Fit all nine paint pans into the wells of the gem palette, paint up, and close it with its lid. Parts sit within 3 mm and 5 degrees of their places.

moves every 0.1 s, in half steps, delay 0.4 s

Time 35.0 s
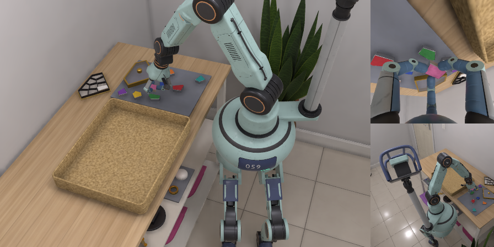C545 R449795602467593519406466504025t500482630i520509632m480508632e512672551

R391500549503484495500i483497490
R390502551497484484500t500501500
R394502549491484475500
R414502542491488475500
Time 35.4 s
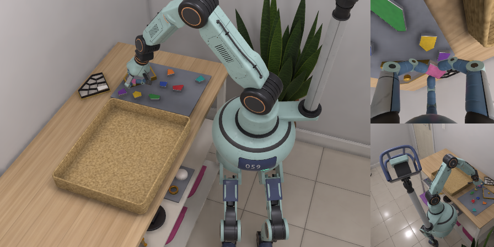C545 R426794613464591521407465490025t500482630i520509632m480509632e500681558

R437500532493490480500m518499490
R448498525492492483500
R451502523492492485500
R458510519493494490500
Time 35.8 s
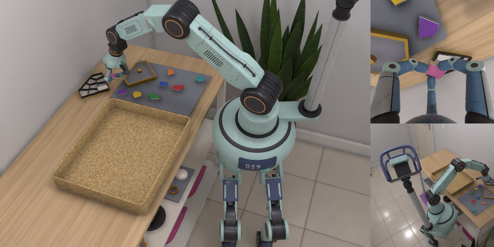C545 R405795623477596513404480481025t500482631i520509632m481509632e485701570

R472514514497496494500t500500499i482498489
R487508506499498499500t500499500
hold
Rm518499490
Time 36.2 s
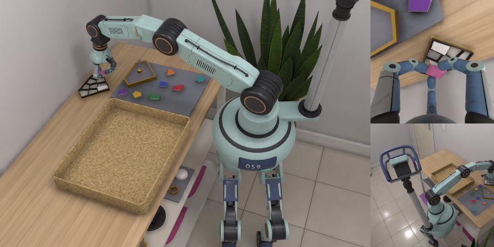C545 R395796627488599506403490477025t500482631i521509632m481509632e477725579

Rt500505496i485494491m514494491
R500504500
R501516499500500503500t500505497
R504526499498498504500
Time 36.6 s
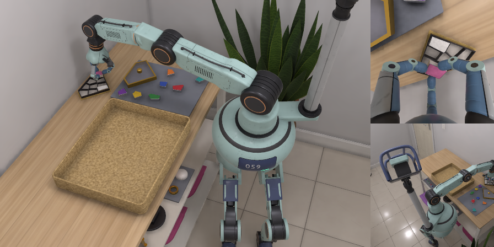C545 R394797628489599506403491476026t500481631i520509632m481509632e475732581

R509534498497498505500
R510538496497498505500
R509530498
R504520499500500503500
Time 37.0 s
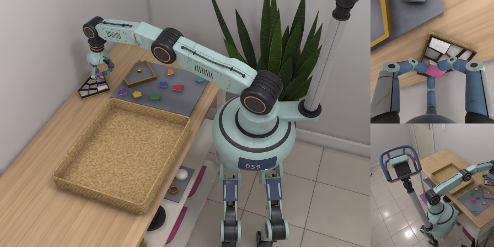C545 R394800628488599505404489476025t500482630i520508632m480508632e476729580

R500512500m515496491
R500508500
R501506499t500504498i486495491
R503502497
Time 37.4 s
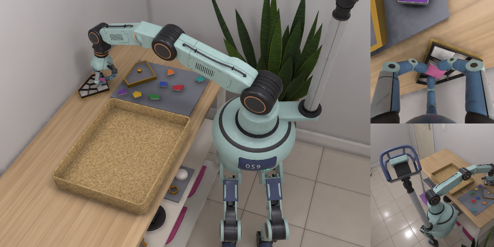C545 R395807627485599504404486475025t500482630i520508632m480508632e477726580

R503502500499500499500
R500504500497500497500
R499504501496500496500
R499504501492498494500
